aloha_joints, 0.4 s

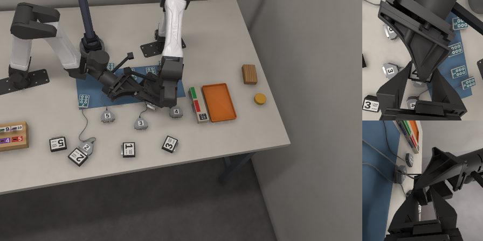R joints 67 18 146 -61 121 95, 288 105 885, 80 56 -19, 14 14 98, 30. L joints 23 14 103 70 69 73, 287 95 889, -24 -29 -93, -78 62 1, 54. Camera 887 -165 1984, -35 30 -89, 39 91 15
[0.399, 0.239, 1.805, 1.219, 1.203, 1.277, 0.73, 1.169, 0.315, 2.555, -1.070, 2.118, 1.661, 0.40]

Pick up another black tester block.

[0.399, 0.238, 1.806, 1.217, 1.205, 1.277, 0.59, 1.169, 0.326, 2.554, -1.068, 2.117, 1.655, 0.08]
